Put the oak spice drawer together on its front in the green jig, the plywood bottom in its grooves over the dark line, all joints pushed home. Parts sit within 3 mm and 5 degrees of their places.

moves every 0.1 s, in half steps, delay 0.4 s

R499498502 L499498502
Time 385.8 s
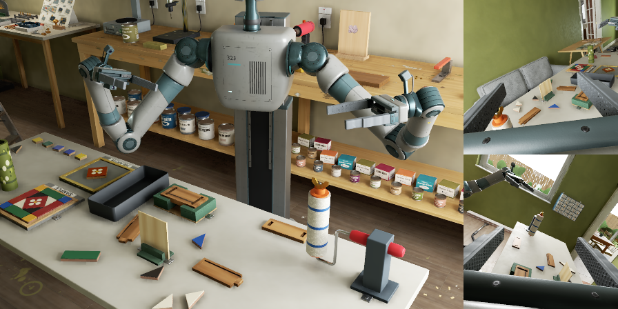C526 R420632651577507437441469425128e385707717 L566632573402507481482508598128e639685648

hold
R501500498501500498500
R502500492503498497500
R505502485508496496500
R505502477511494493500e499492477
R508504469515492492500e502492469
R511508459518490489500e506490462
R517510453523488488500e505488458
R522512444525488489500e504486453
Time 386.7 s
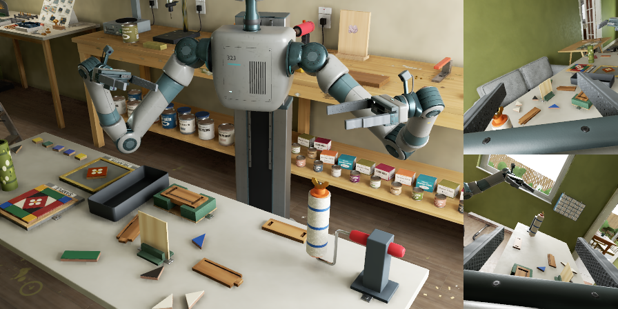C526 R421632649578507438442471424128e385706717 L566632573402507481482508598128e639685648

R528516438529486488500e504482449
R533520431533486489500e506478443
R539524424538484491500
R546528420542484493500
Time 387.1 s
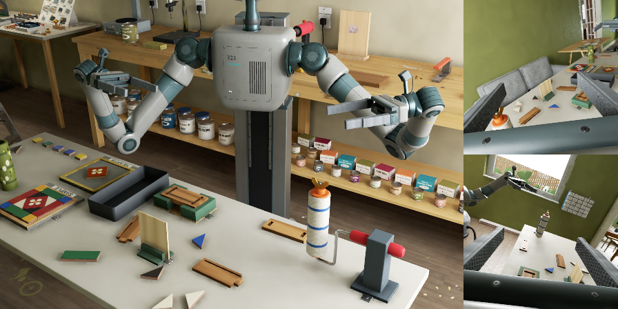C526 R422634643582509443445483418128e386705711 L566632573402507481482508598128e639685648

R555534419545486496500
R562540417549486499500
R567548416550488501500
R570554418553488504500
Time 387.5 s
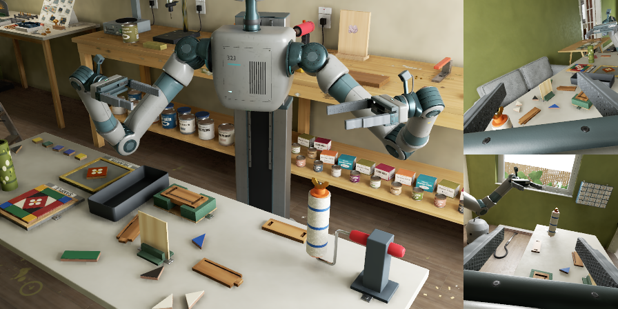C526 R428637630587513453453502412128e387701701 L566632573402507481482508598128e639685648

R572562420556490509500e512450428
R574570425558492514500e510444430
R571576430559496519500e511440432
R564584437559498525500e516440431
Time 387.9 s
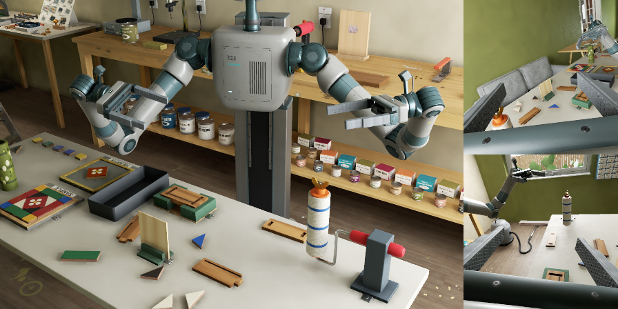C526 R438644616592523467462529412128e388695689 L566632573402507481482508598128e639685648

R556588442558502529500e517436434
R546594449557506533500e516434436
R533594456555510537500e517432440 L499496504
R518596462554512542500e518430443
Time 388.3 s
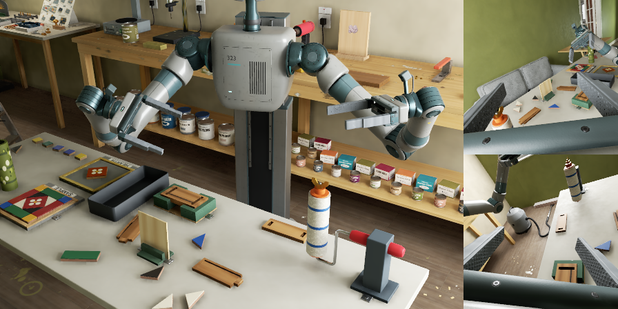C526 R451656602591538484464555425128e390686677 L566632573402507481482508598128e639685648

R500592466551516546500e520428445
R484590470546520546500e518428451
R469582473542522547500e518430455
R454574479537524548500e518430457
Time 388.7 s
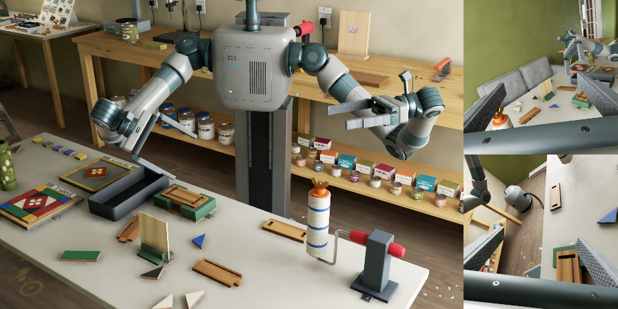C526 R460672592582557499451570448128e393675666 L566632573402507481482508598128e639685648

R441564481534526551500e520432462
R430554484530528550500e519434466
R423544486527528548500e520436471
R416532488521528545500e517440474 L499498504
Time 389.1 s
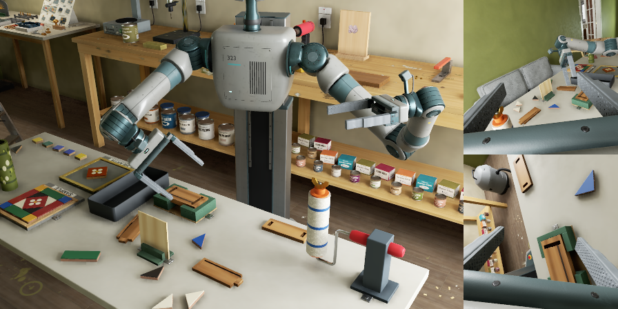C526 R459688586565575512429566474128e396663658 L566632573402507481482508598128e639685648

R413522489518528543500e518446476
R415512492514526540500e517450480
R418506493513524538500e521452481
R424498495510522535500e520460483
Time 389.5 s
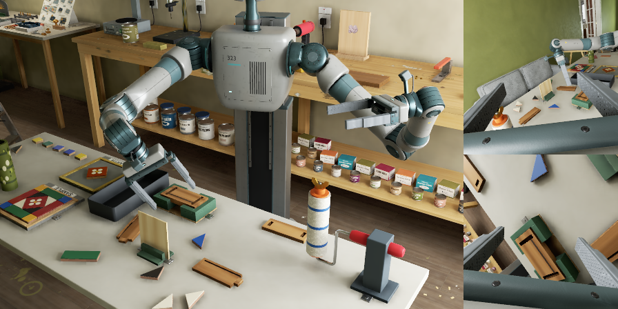C526 R448699583544588520411545499128e399652652 L566632573402507481482508598128e639685648

R432494497507520530500e518466485
R439492499505518525500e512472487
R449492501504514520500e514476490
R462492500503512516500e513482494
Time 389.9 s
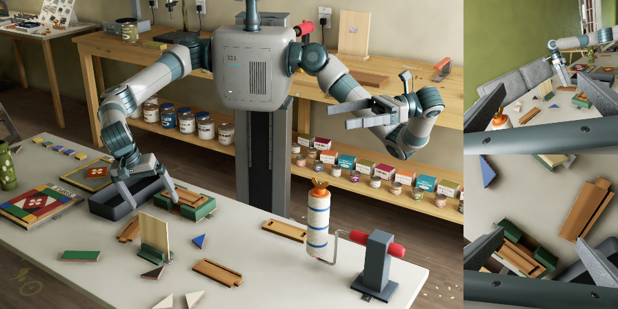C526 R434702581525594524404521517128e401642649 L566632573402507481482508598128e639685648

R475492500501508511500
R485496501
hold
hold
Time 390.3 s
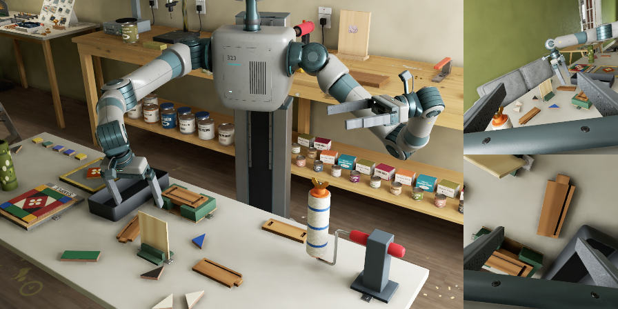C526 R423701580513596526404505529128e402637647 L566632573402507481482508598128e639685648

R499498504
hold
hold
hold
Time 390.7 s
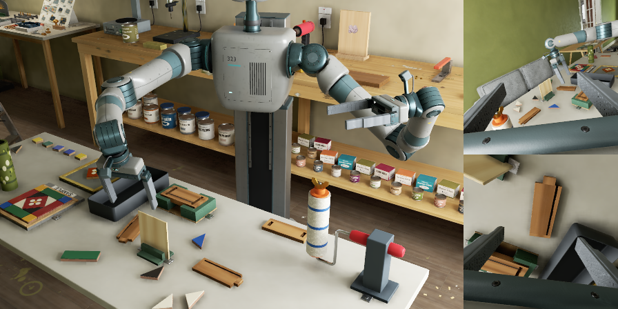C526 R420701579509596526405500532128e402635647 L566632573402507481482508598128e639685647

hold
R499496508
hold
hold
R499498504
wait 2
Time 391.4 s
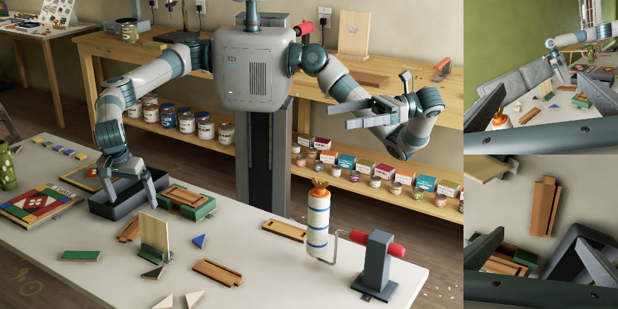C526 R420700580509596526405500532128e402635647 L566632573402507481482508598128e639685647

R499518504500500500460
R500540506500500500460
R499562508502500501468
R499570508
R500568506
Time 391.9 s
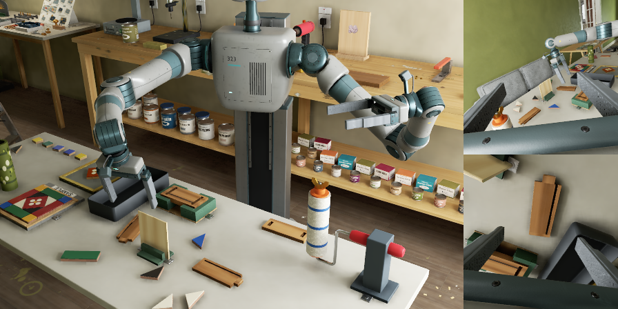C526 R420700580509596526405500532123e402635647 L566632573402507481482508598128e639685648

R500560506
R501550504
R499540504
R499524504
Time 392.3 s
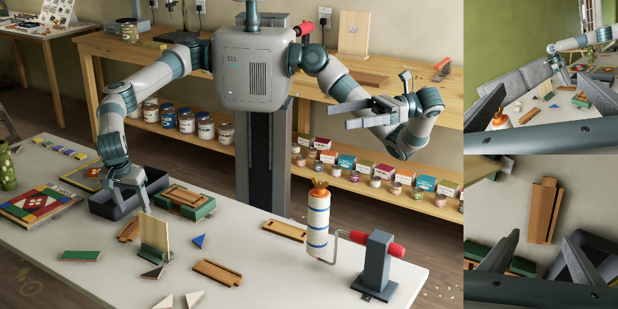C526 R420711581509596527405500532075e403640647 L566632573402507481482508598128e639685647

R499510502
hold
hold
R501498504
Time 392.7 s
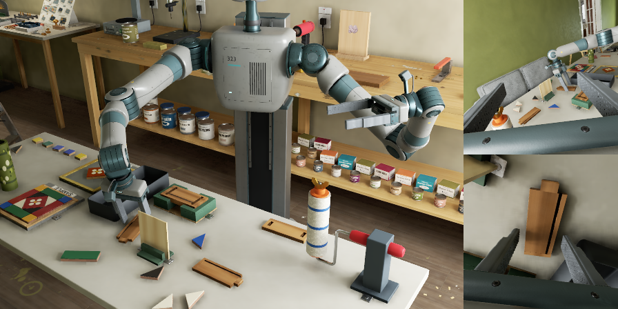C526 R420720581509596527405500532075e404645647 L566632573402507481482508598128e639685647

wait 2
R499498504500500500460
R499498504500500500460
R499498504500500500460
R499498504500500500490
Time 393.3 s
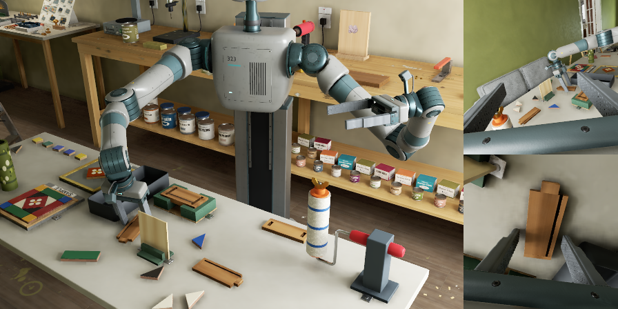C526 R420720581509596527405500532075e404646648 L566632573402507481482508598128e639685647

R499496502498500499490
R499480502494498498490
R500464500490494497500
R499450497481488494500
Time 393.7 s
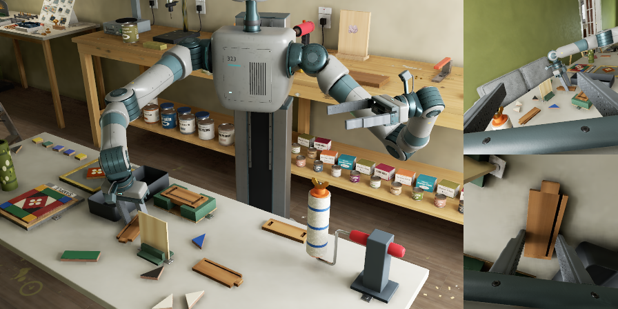C526 R420720581508596527405499532053e404646648 L566632573402507481482508598128e639685647

R501446496472482489500
R504448495464478487500
R507450498463476486500
R513454500461476485500
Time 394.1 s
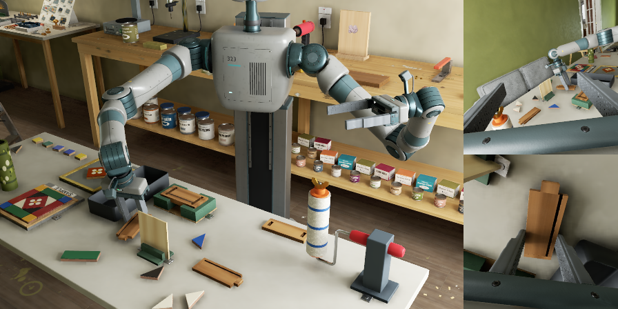C526 R420717581509597524405501530053e401645649 L566632573402507481482508598128e639685647

R520460502461476485500
R527466507461476485500
R532472512462476488500
R537474514462476488500
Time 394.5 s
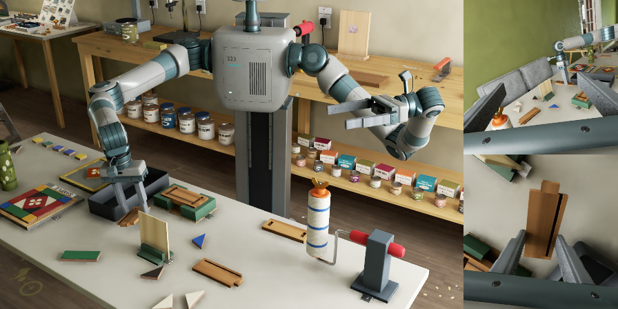C526 R421708579513599505402513516053e389642657 L566632573402507481482508598128e639685647

R541480517463476486500
R545482518461476485500
R546484521461476485500
R548482522461476485500
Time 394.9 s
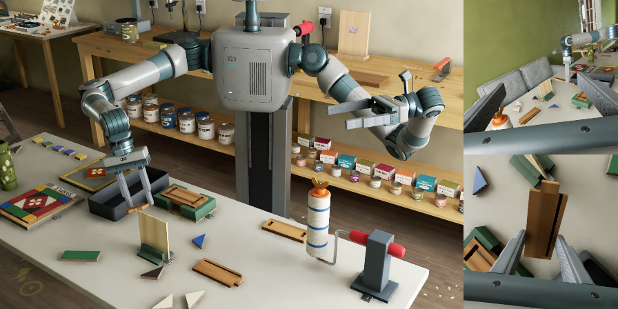C526 R425703580521596484402521497053e377644668 L566632573402507481482508598128e639685647

R549484524463476486500
R550482522463476486500
R550482522460476487500
R549482524460476487500
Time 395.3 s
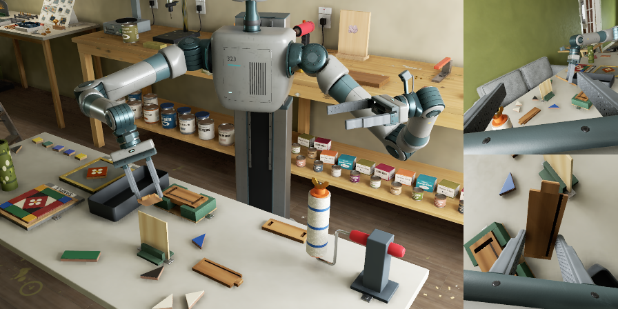C526 R433700583532588466406526478053e370648678 L566632573402507481482508598128e639685647

R548482526460476487500
R548482526461474485500
R548480526461474485500
R550482527462476488500
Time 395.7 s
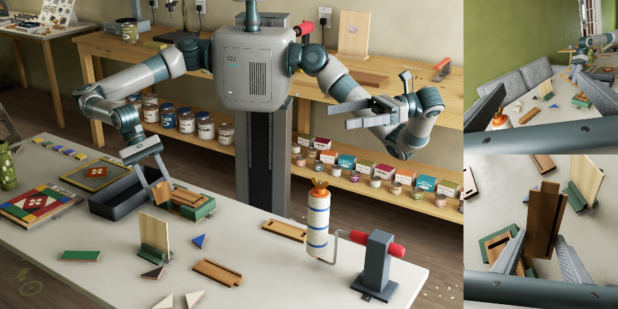C526 R442697587544576453413525458053e365654688 L566632573402507481482508598128e639685647

R550480527462476488500
R550482528460476487500
R550486528461476485500
R547494530463476486500
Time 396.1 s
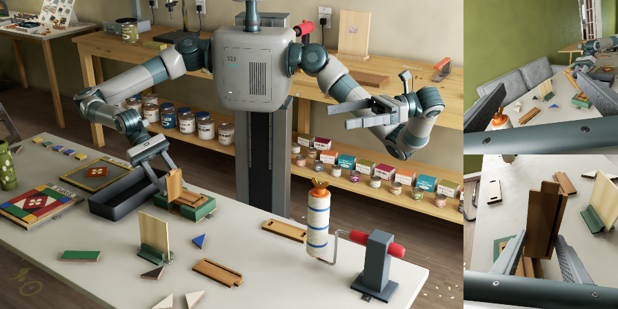C526 R450695591558560444422520441053e362660696 L566632573402507481482508598128e639685647

R544502527464478488500
R533518521471482491500
R522530516479488493500
R512524510
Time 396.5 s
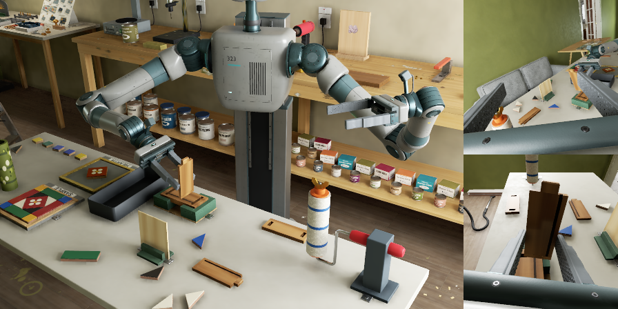C526 R459692595570542442433510427053e362667703 L566632573402507481482508598128e639685647

R504514506
R501502503
hold
hold
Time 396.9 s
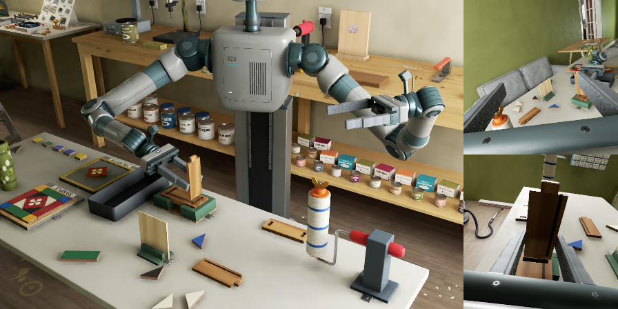C526 R465695598577529444441501419053e364675707 L566632573402507481482508598128e639685647

hold
R501502503
R502504501
R502508501
R502510501
R499512502
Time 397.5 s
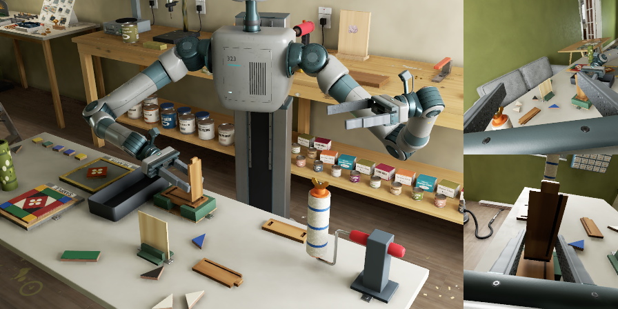C526 R465697599578528444441500419053e365678707 L566632573402507481482508598128e639685647

R499512502
R499514502
R499516502501500503500e503498497
R499518502
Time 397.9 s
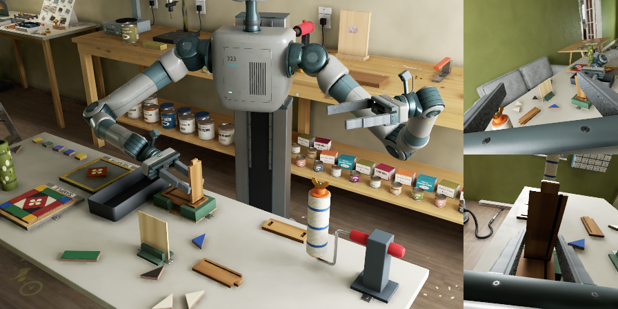C526 R466698598578528444441500419053e366679707 L566632573402507481482508598128e639685647

R499516502503500503500
R499516504
R499514502
R499508504501500503500
